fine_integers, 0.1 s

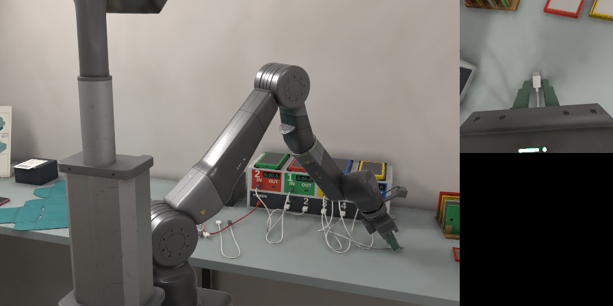R 528 -488 22, 36 -42 -83, -88 -46 -15, 23. Base. Camera -848 -440 641, 92 29 -27, 31 -95 1
52785,-48821,2202,24053,-15325,8298,2340,0,0,0

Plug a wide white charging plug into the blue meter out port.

52869,-49048,1801,23968,-15137,8077,2340,6,1,2
